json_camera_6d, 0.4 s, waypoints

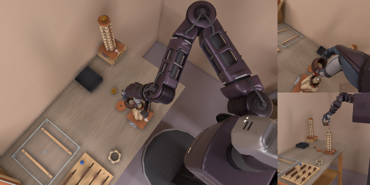R -30 33 794, -11 45 88, -80 -58 19, 35, tips 13 17 104, 20 64 105, 5 64 105, -9 36 47, -18 35 43. Base. Camera 1083, 0 -32 -95
{"arm": {"position": [-0.030, 0.033, 0.794], "rotation": [-0.595, 0.680, -0.428, -0.795, -0.575, 0.193], "gripper": 0.035, "thumb": [0.013, 0.017, 0.104], "index": [0.020, 0.064, 0.105], "middle": [0.005, 0.064, 0.105], "ring": [-0.009, 0.036, 0.047], "little": [-0.018, 0.035, 0.043]}, "base": [0.000, 0.000, 0.000]}

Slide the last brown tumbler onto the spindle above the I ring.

{"arm": {"position": [-0.032, 0.035, 0.794], "rotation": [-0.596, 0.681, -0.426, -0.795, -0.575, 0.193], "gripper": 0.020, "thumb": [0.014, 0.034, 0.100], "index": [0.019, 0.055, 0.103], "middle": [0.005, 0.056, 0.103], "ring": [-0.009, 0.036, 0.047], "little": [-0.018, 0.035, 0.042]}, "base": [-0.027, -0.030, 0.002]}
